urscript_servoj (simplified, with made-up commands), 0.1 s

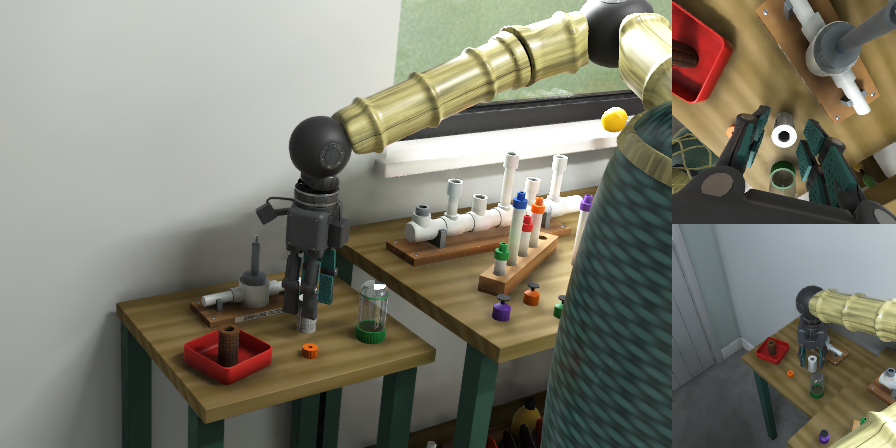R joints 109 29 63 109 -80 -68 -133, 678 -19 53, 1 0 -100, 47 -88 0, 47. Torso joints 403. Camera -259 755 646, 70 -61 -36, -63 -77 7
servoj([1.8969, 0.5007, 1.0996, 1.9044, -1.3920, -1.1878, -2.3282])
rq_move(148)
set_torso([0.403])

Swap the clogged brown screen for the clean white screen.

servoj([1.8965, 0.5012, 1.0993, 1.9038, -1.3918, -1.1873, -2.3292])
rq_move(210)
